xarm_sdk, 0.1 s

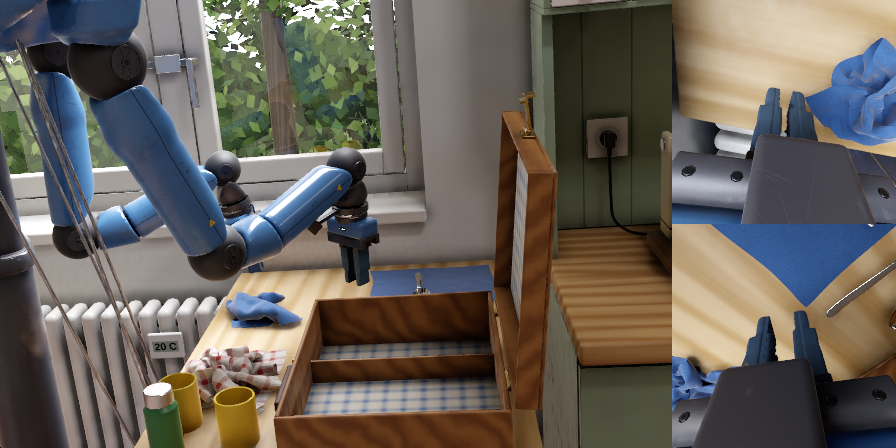R 518 -79 75, 3 4 -100, 29 -95 -3, 20. L 396 161 64, 18 -3 -98, -54 -84 -7, 10. Base. Camera -185 -1514 659, 41 87 -28, 89 -45 -10
right.set_servo_cartesian([517.9, -79.5, 75.2, -178.1, -2.1, 17.1])
right.set_gripper_position(182)
left.set_servo_cartesian([395.9, 160.6, 64.2, -175.7, -9.9, -33.2])
left.set_gripper_position(89)
base.move(0.0, 0.0, 0.0)

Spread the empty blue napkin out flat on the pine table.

right.set_servo_cartesian([508.2, -78.2, 74.9, -178.2, -2.8, 16.1])
right.set_gripper_position(453)
left.set_servo_cartesian([395.5, 159.8, 63.9, -175.7, -9.9, -33.2])
left.set_gripper_position(451)
